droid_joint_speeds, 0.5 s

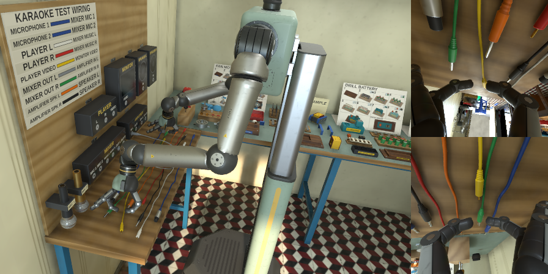R joints 15 21 -40 80 -11 -84 33, 517 -246 29, 17 -39 -91, 97 24 8, 20, tips 0 -20 129, 23 101 131, 0 18 131, -23 102 129. L joints 0 25 -9 86 -25 -87 47, 441 411 34, -1 40 -92, -98 -20 -8, 21, tips 0 20 129, 23 -102 130, 0 -18 131, -23 -100 131. Torso joints 935. Base. Camera 12 1140 821, 17 -86 -48, -97 -24 9

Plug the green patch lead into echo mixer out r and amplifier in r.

[0.00, 0.00, 0.00, 0.00, 0.00, 0.00, 0.00, 0.84, 0.000, 0.000, 0.000, 0.000, 0.000, 0.000, 0.000, 0.000, 0.000, 0.000, 0.000, 0.000, 0.29, -0.06, -0.31, -0.23, 0.00, -0.03, -0.07, 0.83, 0.000, 0.000, 0.000, 0.000, 0.000, 0.000, 0.000, 0.000, 0.000, 0.000, 0.000, 0.000, 0.000, 0.000, 0.000, 0.000]
